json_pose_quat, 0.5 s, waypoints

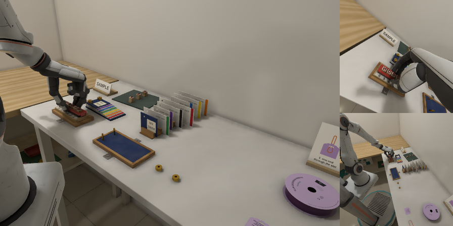R 554 -63 50, 3 -4 -100, 66 -75 5, 25, tips 21 43 176, 34 89 177, 8 89 178, -15 61 80, -32 59 73. Base. Camera -332 -272 444, 88 -17 -44, -17 -98 4
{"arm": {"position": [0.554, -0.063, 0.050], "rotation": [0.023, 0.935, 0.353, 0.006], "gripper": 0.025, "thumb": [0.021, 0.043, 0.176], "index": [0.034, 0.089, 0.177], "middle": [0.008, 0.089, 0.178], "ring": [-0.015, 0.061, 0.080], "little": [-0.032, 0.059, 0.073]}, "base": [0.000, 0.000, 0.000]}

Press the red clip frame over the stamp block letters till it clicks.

{"arm": {"position": [0.552, -0.063, 0.032], "rotation": [0.022, 0.935, 0.353, 0.005], "gripper": 0.010, "thumb": [0.028, 0.097, 0.150], "index": [0.030, 0.063, 0.168], "middle": [0.007, 0.062, 0.165], "ring": [-0.015, 0.062, 0.079], "little": [-0.031, 0.059, 0.072]}}
